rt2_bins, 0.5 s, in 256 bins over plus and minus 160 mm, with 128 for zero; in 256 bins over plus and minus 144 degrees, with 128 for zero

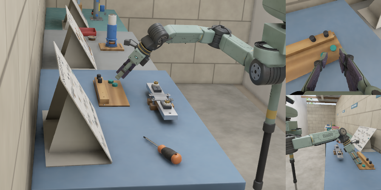R 778 -245 52, 56 -24 -79, -40 -92 0, 34. Base. Camera 1055 1682 681, -18 -92 -35, -98 17 7

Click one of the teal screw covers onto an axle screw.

0 147 120 124 136 145 129 183 128 128 128
